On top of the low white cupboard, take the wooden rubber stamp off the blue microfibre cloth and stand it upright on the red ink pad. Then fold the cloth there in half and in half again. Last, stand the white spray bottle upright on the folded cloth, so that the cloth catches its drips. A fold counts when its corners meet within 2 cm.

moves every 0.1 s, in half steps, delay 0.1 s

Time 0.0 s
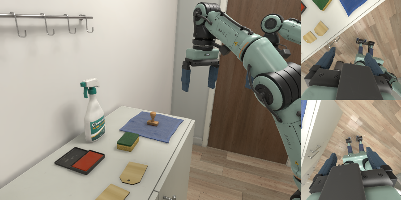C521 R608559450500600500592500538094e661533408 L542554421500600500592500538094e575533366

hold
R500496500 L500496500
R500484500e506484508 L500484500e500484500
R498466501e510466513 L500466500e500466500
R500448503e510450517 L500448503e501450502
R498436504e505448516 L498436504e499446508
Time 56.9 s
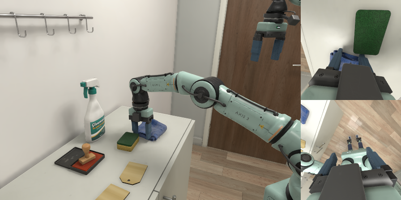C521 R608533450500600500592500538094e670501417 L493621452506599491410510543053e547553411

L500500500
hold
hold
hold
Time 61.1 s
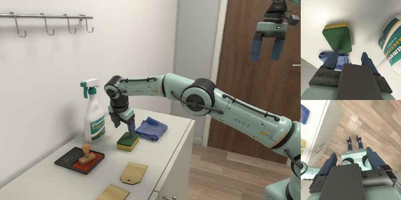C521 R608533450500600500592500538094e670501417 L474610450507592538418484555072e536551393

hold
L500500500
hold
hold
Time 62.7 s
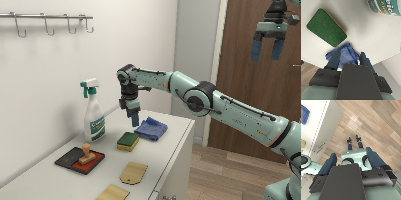C521 R608533450500600500592500538094e669501417 L483605461505597524463479590060e541555404

L531500529489542516500
L531500529492542516496
L530500527492542516500
L530498527492540516500
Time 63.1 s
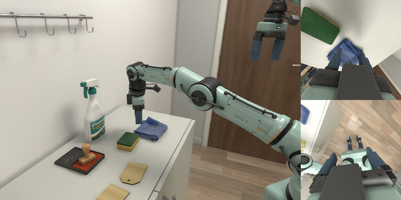C521 R608533450500600500592500538094e669501417 L489605467501598517489483598056e545552408

L530498530489540516500
L530500530491540514497
L530500530491542514500
L529500529492542516500
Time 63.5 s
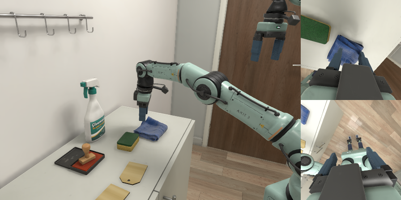C521 R608533450500600500592500538094e669501417 L494605472495599512516489598053e550549412

L527498527491538514500
L523498525492534513500
L517500520494526509500
L514500515496520508497
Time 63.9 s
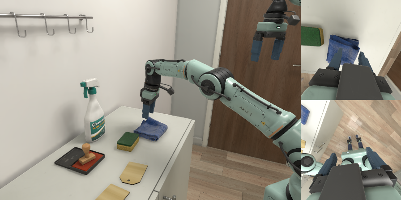C521 R608533450500600500592500538094e669501417 L499605477489599509540497591053e554546415

hold
hold
L500500500
hold
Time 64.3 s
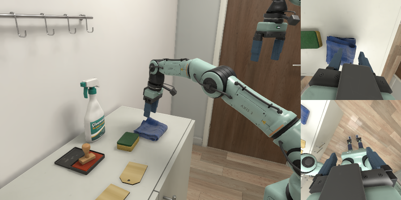C521 R608533450500600500592500538094e669501417 L501605479486599508548500588053e556545416

hold
hold
hold
L500502500500492500503
L498504501501484502507
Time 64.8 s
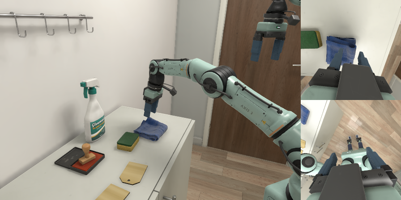C521 R608533450500600500592500538094e670501417 L501605479486599508548500588051e556545416

L498508501501474502500
L497510502501468504505
L497514502501462504500
L497514502501462504505
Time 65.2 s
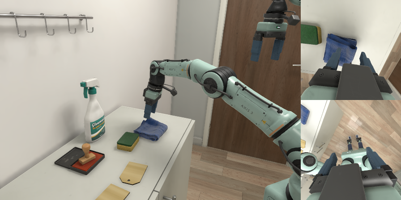C521 R608533450500600500592500538094e670501417 L501606479484598506533500594062e557546417

L497514500501460504500
L497514500501462504500
L500526500501474504500
L500540500501488502500
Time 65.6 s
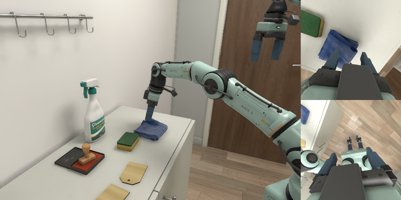C521 R608533450500600500592500538094e669501417 L500609479480598502509500600067e558548419

L500540500
L498532501
hold
L500508500
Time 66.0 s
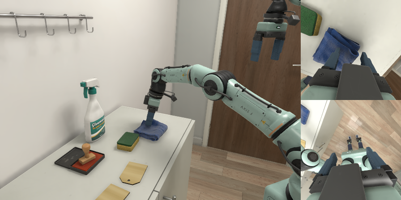C521 R608533450500600500592500538094e670501417 L500616479479598502506500600067e558549420

hold
L500500500500500500488
L500500500
hold
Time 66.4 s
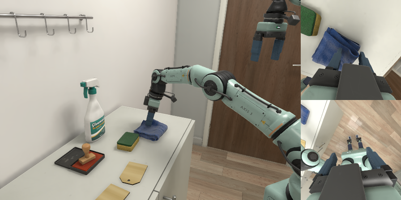C521 R608533450500600500592500538094e670501417 L500616479479598502507500600055e558549420

hold
hold
L500500500500500500488
hold
hold
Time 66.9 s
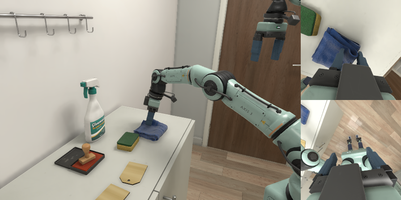C521 R608533450500600500592500538094e669501417 L500616479479598502506500600043e558549420

hold
L500500500500500500488
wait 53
L501500504500500500490
L500500507500500500490
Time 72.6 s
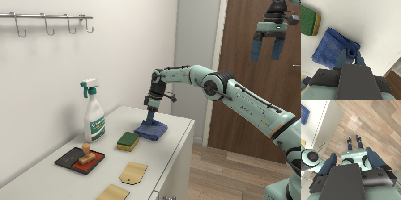C521 R608533450500600500592500538094e670501417 L500616479479598502506500600031e558549420

L501500512500500500490
L500500510500500500493
L500500507
hold
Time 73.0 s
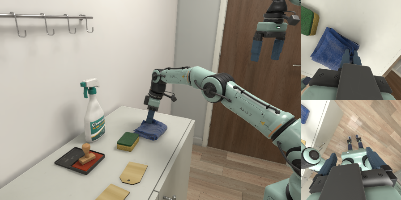C521 R608533450500600500592500538094e670501417 L500616481479598502507500600014e558552421

hold
hold
L501500504500500500511
L500500510500500500521
L501500514
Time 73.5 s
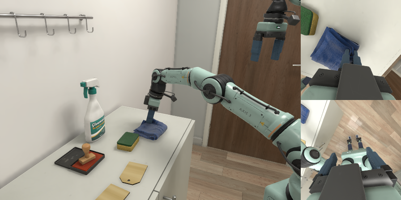C521 R608533450500600500592500538094e670501417 L500616481479598502506500600016e558553421

L501494514500500500504
L502478509
L498456501500500500506
L489438488502498499500e488534501
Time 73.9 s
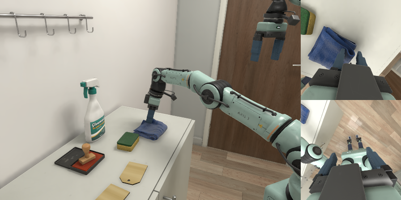C521 R608533450500600500592500538094e670501417 L500615483480598502507500600039e558559423

L480434473502494496500e484506489
L471456461508482491500e477480475
L467478459512472486504e470482470
L467498459514466482500e468492467
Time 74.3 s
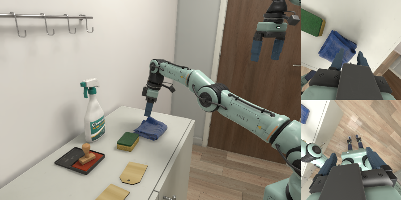C521 R608533450500600500592500538094e670501417 L497604480481598503503498600045e555560421

L466502458516464481500e467490465
L465502459516464481500e467480462
L465506459517462483505e469482461
L467502459517464483500e470488463
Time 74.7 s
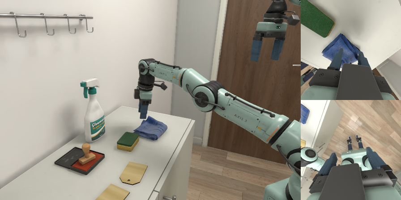C521 R608533450500600500592500538094e670501417 L491604472491599509480489597049e549557415

L466502461517464483500e471492461
L465502459516464481500e469496461
L463502460516462481504e470494460
L466508461514464482500e472492459
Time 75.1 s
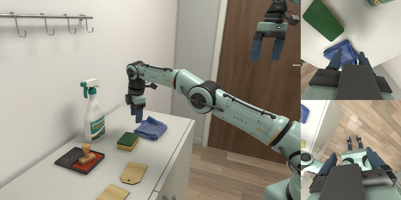C521 R608533450500600500592500538094e669501417 L485604465499598519457483588054e544556408

L467510459515464484500e476488458
L469512458517464483500e479486455
L471512457517464483504e479486455
L473514463515466484500e480488460
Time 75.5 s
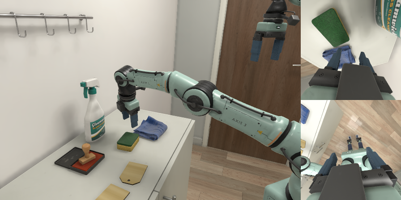C521 R608533450500600500592500538094e670501417 L479606458505596529436481574058e539554401

L475514469512470486500
L481512474509476488500
L486508481508484491500
hold
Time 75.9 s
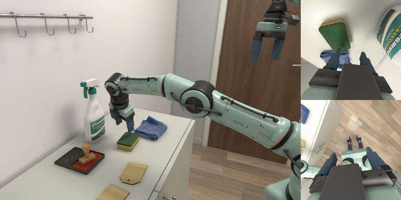C521 R608533450500600500592500538094e669501417 L474608452507592538421482558062e536552394

L496502495502496499500
hold
hold
L500500500500500500500
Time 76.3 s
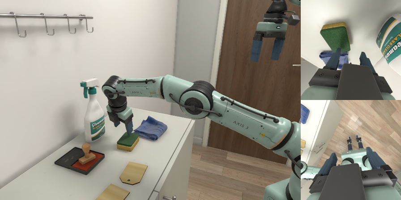C521 R608533450500600500592500538094e669501417 L473609450508591540418483555062e536552392

hold
L496496501496502505500
L493492500491504514500
L488486504483508525500
L487482502480510530500
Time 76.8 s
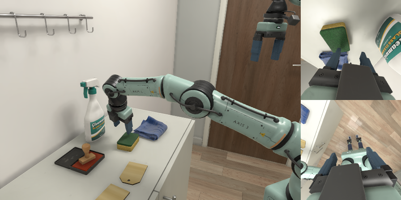C521 R608533450500600500592500538094e669501417 L473609450505592538419481556062e536551393

L484478505477512532500
L481476501475510533500
L482478503475510533500
L482478503476510535500
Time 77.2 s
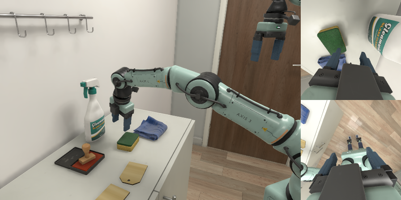C521 R608533450500600500592500538094e669501417 L470605451489596525428475564062e541546397

L482476503476512535500
L482474503476512535500
L482474503475512533500
L481474504476510535500
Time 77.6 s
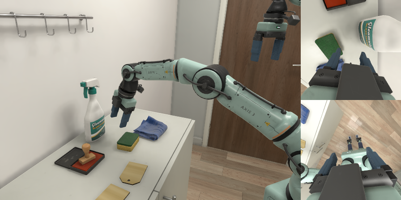C521 R608533450500600500592500538094e669501417 L467601451469594512438471573062e546540402

L481474504476510535500
L482474506476510535500
L484472505475510533500
L484472505475510533500
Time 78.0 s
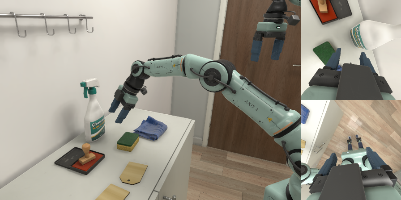C521 R608533450500600500592500538094e669501417 L463596452450587501450470581062e552537406

L482470506476512535500
L482470506476512535497
L483470507476512535500
L485470506476510535500
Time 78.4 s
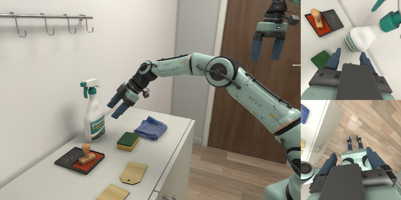C521 R608533450500600500592500538094e669501417 L460591453432573493462474589059e558536411

L485470506476510535500
L485470506476510535500
L484470509475510533500
L484468509475510533500
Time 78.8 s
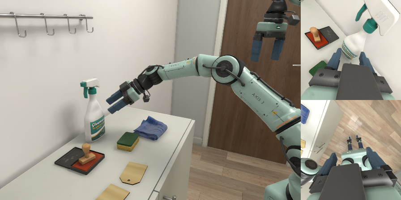C521 R608533450500600500592500538094e669501417 L457585454418556488473481594059e564537417

L486468511476512535500
L487468510476512535500
L489472508478510531500
L490472507480508527500
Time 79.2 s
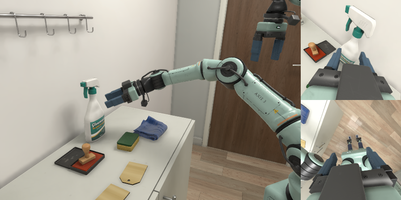C521 R608533450500600500592500538094e669501417 L455580456407535487483491598059e570540423

L492480506484506522500
L494486505489506516500
L497492502494504509500
hold
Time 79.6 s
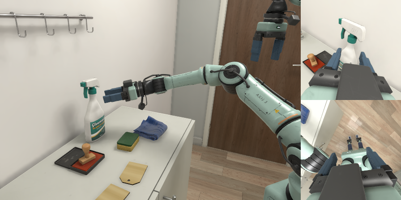C521 R608533450500600500592500538094e669501417 L453576457403520489488500599059e573545427

hold
hold
L488504497500498500497
L472506496
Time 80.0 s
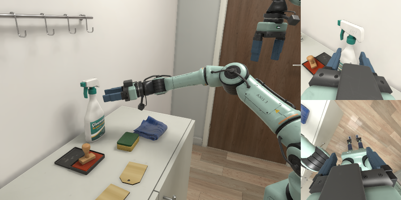C521 R608533450500600500592500538094e669501417 L453575457402518490490500599059e574546428

L453510490500500500497
L440512490
L439512488500500503497
L444512492501500502496
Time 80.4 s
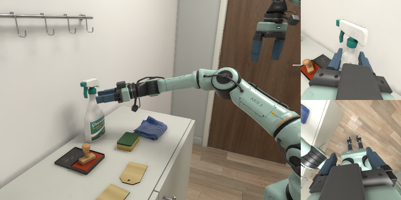C521 R608533450500600500592500538094e669501417 L444577455402518489489500599050e567549426

L458510494
L468506494500500500500
hold
L492500499
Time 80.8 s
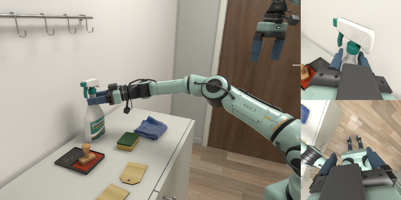C521 R608533450500600500592500538094e670501417 L437578454402517489489500599049e558556422

hold
L500500500500500500496
hold
L500500500500500500496
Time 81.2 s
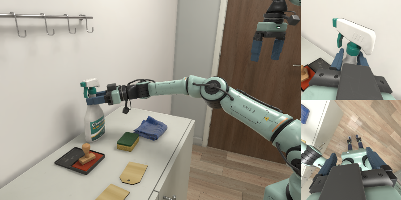C521 R608533450500600500592500538094e669501417 L436579454402517489488500599045e557557422

hold
L500500500500500500496
hold
L500500500500500500496
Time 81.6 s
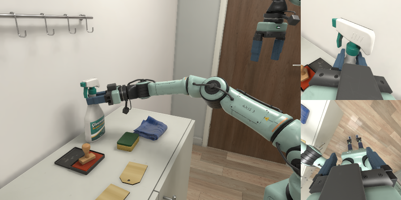C521 R608533450500600500592500538094e669501417 L436578454402517489489500599037e557557422

hold
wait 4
L503482500500504500500
L507462502500510500500
L516428508500518500500
